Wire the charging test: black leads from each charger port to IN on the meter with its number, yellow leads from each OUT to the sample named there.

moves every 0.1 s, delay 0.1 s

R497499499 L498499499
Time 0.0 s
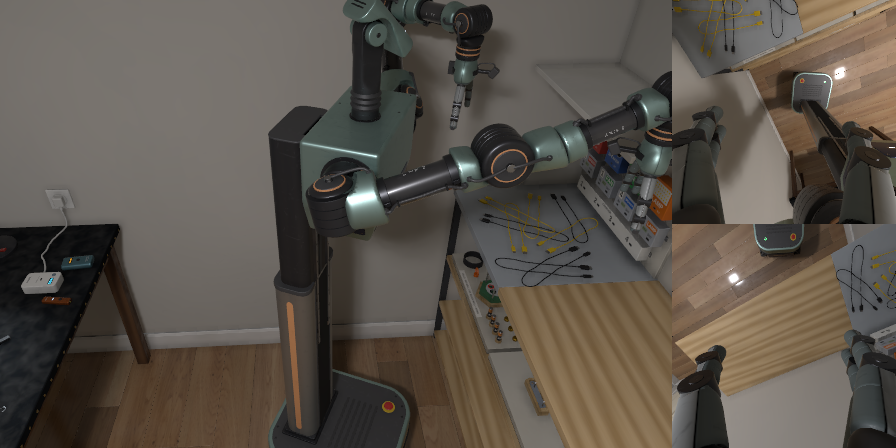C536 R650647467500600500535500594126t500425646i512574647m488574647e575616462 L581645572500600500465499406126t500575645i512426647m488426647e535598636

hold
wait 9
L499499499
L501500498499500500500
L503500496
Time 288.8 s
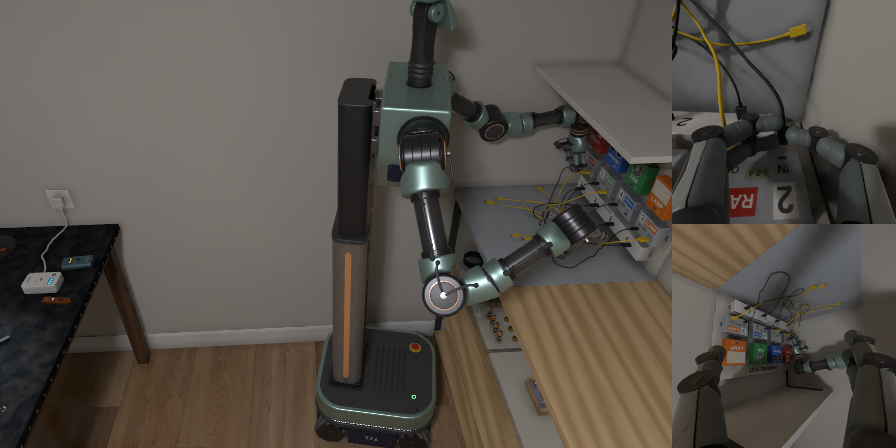C536 R651700517540558571413500549126t500425646i512574647m488574647e560705462 L717744667516598510490492599004t500511629i512491631m488488632e629693654

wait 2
L501496501500500497500
L502493501500500494500
L502493501500500495500
L502497501
hold
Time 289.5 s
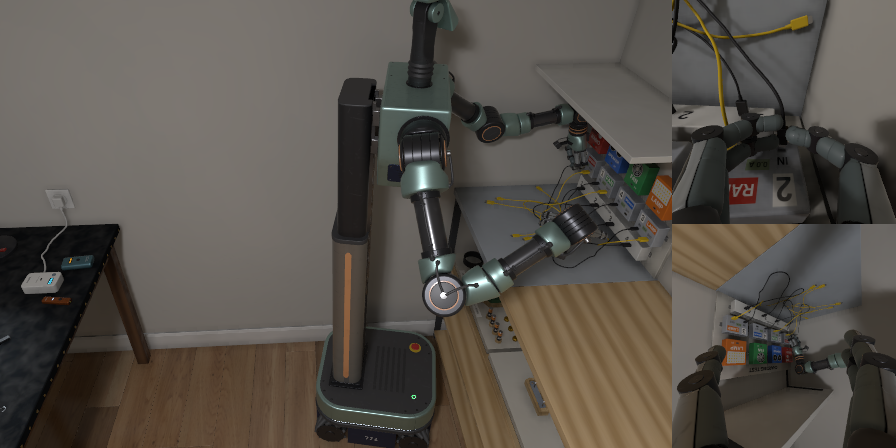C536 R651700517540558571413500549126t500425646i512574647m488574647e560705462 L719743667522597510489492599004t500511629i512491631m488488632e627694655

L502499500
hold
hold
hold
hold
L499498500
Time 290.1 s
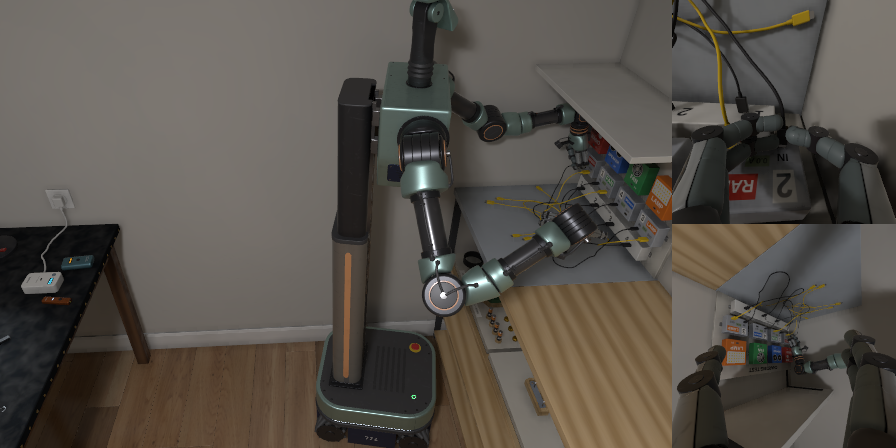C536 R651700517540558571413500549126t500425646i512574647m488574647e560705462 L720742667522597510489492599004t500511629i512491631m488488632e628693654

L500498500
L501498500
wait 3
L501498500
L502498500
hold
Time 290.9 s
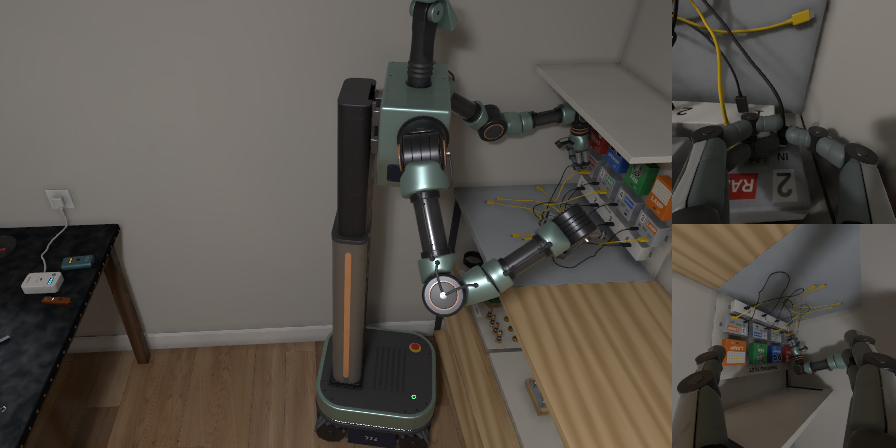C536 R651700517540558571413500549126t500425646i512574647m488574647e560705462 L720742667521597510489492599004t500511629i512491631m488488632e628693654

hold
hold
L501498500499501499500
L501498501497501499500
L502498501496501499500
L502498501496501499500
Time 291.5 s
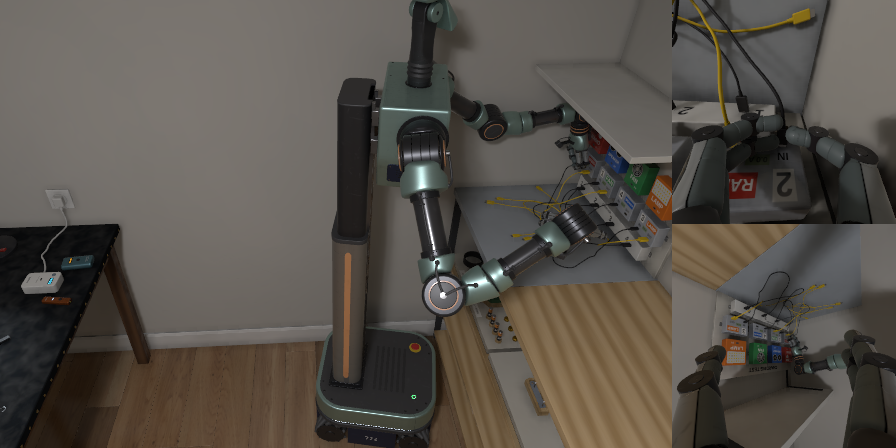C536 R651700517540558571413500549126t500425646i512574647m488574647e560705462 L720742667522597507490495599004t500511629i512491631m488488632e628692655

hold
hold
hold
L502499501500501500500
hold
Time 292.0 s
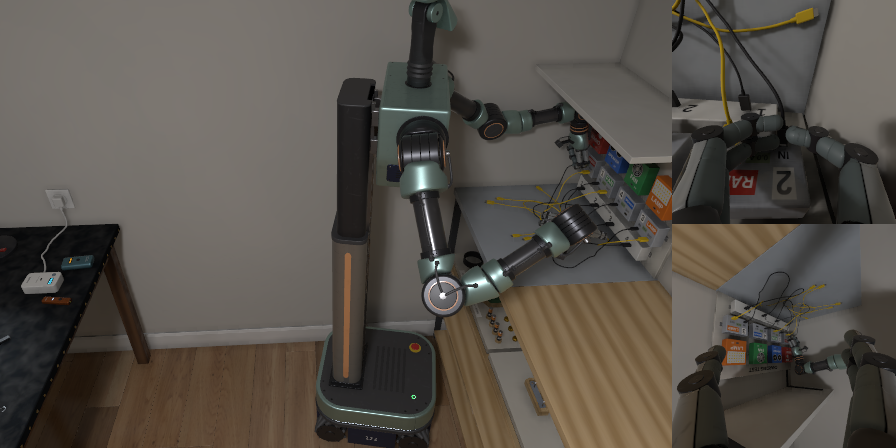C536 R651700517540558571413500549126t500425646i512574647m488574647e560705462 L720742667522597506490496599004t500511629i512491631m488488632e629692655

L503499501501500500500
L503499501502500500500
hold
hold
hold
hold
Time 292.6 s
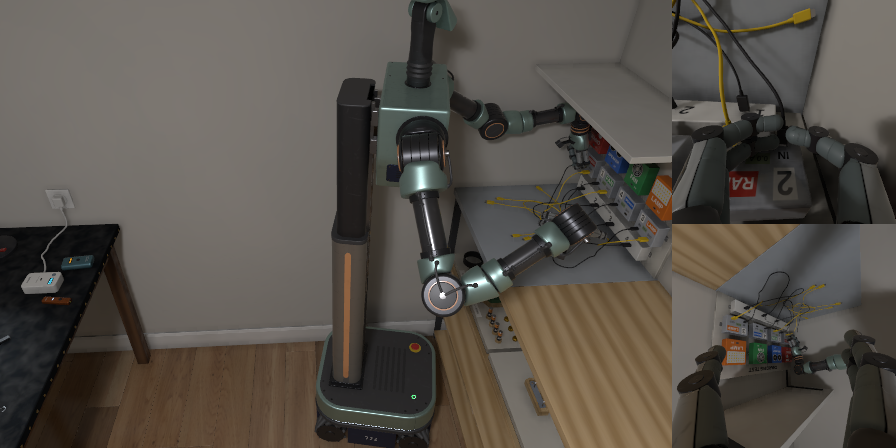C536 R651700517540558571413500549126t500425646i512574647m488574647e560705462 L720742667521597508490494599004t500511629i512491631m488488632e629692654

L504499501
hold
L504499501500500499500
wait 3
L505499501
L506499501
